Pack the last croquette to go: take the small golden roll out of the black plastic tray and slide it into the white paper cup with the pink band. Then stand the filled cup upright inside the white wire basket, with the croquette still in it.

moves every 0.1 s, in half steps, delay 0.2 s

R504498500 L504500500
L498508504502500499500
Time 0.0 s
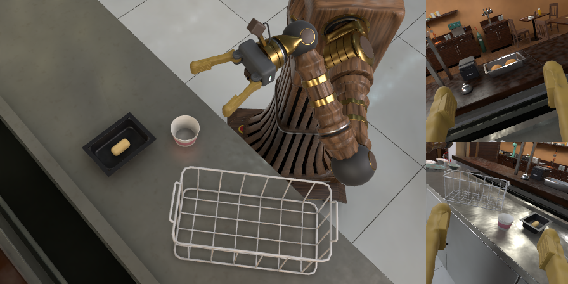C563 R517754517496507400400508504100e570717622 L505699375416507446446503584100e591740357

L490526511504498495500
L475552520508498490500
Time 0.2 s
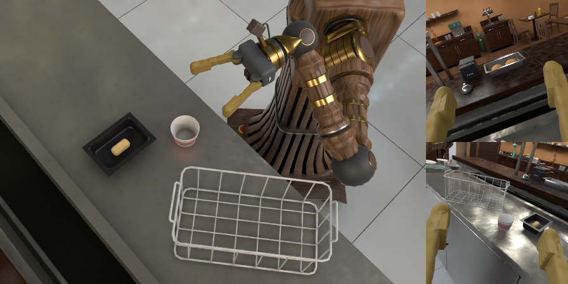C563 R517754517496507400400508505100e570717622 L505699375416507446446503584100e591740357

L464574529512496485500
L456592532516496481500
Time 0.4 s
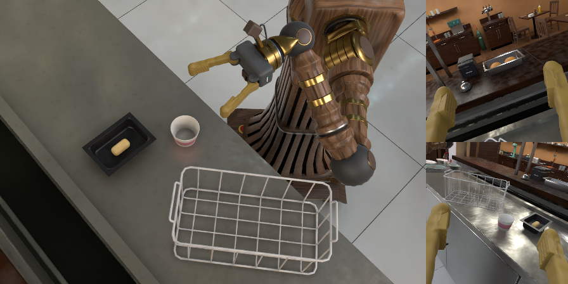C563 R517754517496507400400508505100e570717622 L502703376417510445445503584100e590739357

L452602537517494478500
L450606538517494478500
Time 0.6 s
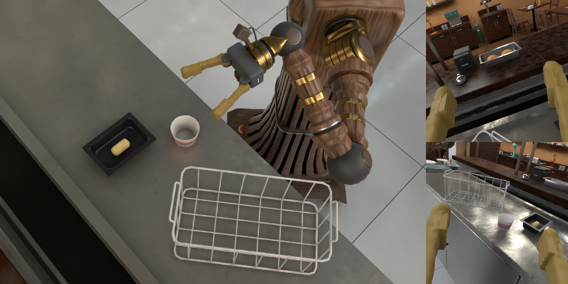C563 R517754517496507400400508505100e570717622 L498711379419517445444502583100e587738357

L450606540518494480500
L449608539518496480500
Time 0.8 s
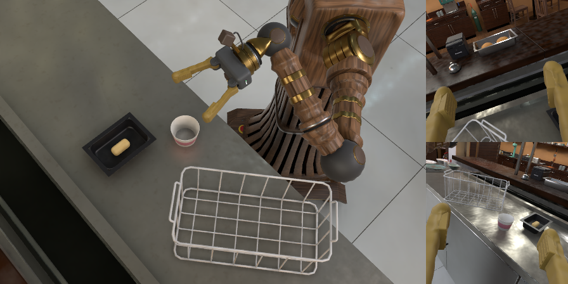C563 R517754517496507400400508505100e570717622 L493721383421526444443502582100e582737358

L450608540518496480460
L450606540517496478460
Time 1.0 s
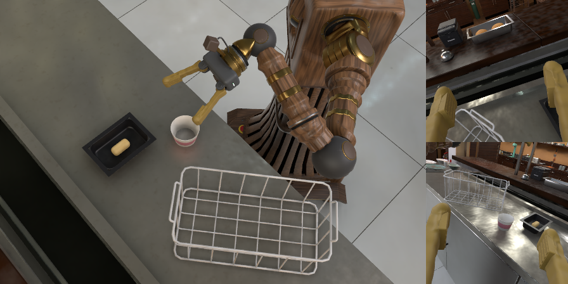C563 R517754517496507400400508505100e570717622 L488731386424534444441501581100e578736360

L450606540517496478460e414504536
L450606540520494478460
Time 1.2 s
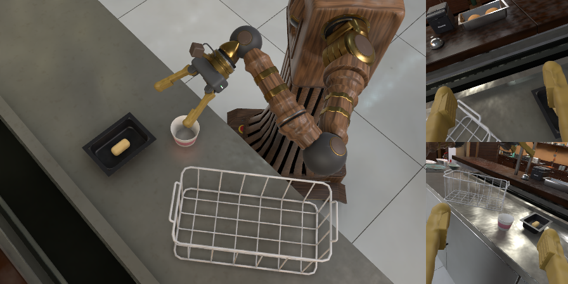C563 R517754517496507400400508505100e570717622 L483741390428542445440500580085e572735362

L450608540520494478474
L451606539518496480500
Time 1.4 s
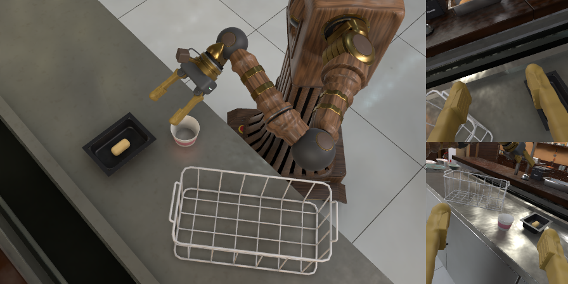C563 R517754517496507400400508505100e570717622 L478751393432550447438500579045e566736364

L451606539518496480500
L450606540518496480500
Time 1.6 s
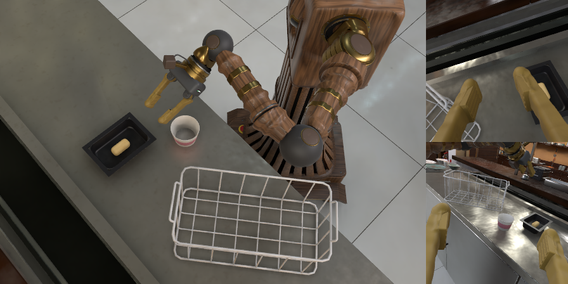C563 R517754517496507400400508505100e570717622 L473761397436557448437500577039e560737367

L450606540517496478500
L450604540518496480500
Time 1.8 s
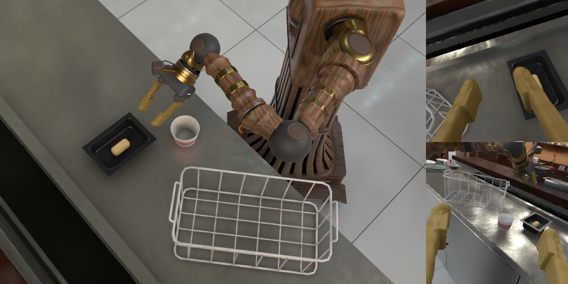C563 R517754517496507400400508505100e570717622 L468771400441564451435499576039e554738371

L452604541518496480500
L456596539516496481500
